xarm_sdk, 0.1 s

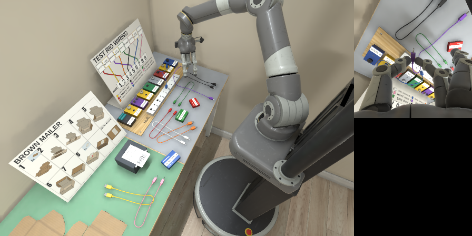R 663 -195 955, -2 1 -100, -81 58 2, 7, tips 0 -17 176, 30 100 174, 0 14 178, -30 100 174. Base. Camera 64 595 1777, 37 -44 -82, -76 -65 0
arm.set_servo_cartesian([663.1, -195.0, 955.5, 178.8, -0.2, -125.6])
arm.set_gripper_position(41)
arm.move_thumb(0.0, -16.9, 176.1)
arm.move_index(30.3, 99.9, 173.5)
arm.move_middle(0.0, 13.8, 177.6)
arm.move_ring(-30.3, 99.9, 173.6)
base.move(0.0, 0.0, 0.0)

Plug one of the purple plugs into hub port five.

arm.set_servo_cartesian([694.9, -192.0, 913.3, 179.9, 0.0, -121.6])
arm.set_gripper_position(0)
arm.move_thumb(0.0, -11.8, 174.4)
arm.move_index(30.3, 99.7, 173.7)
arm.move_middle(0.0, 6.6, 175.4)
arm.move_ring(-30.3, 100.0, 173.6)
base.move(0.2, 0.0, 0.0)
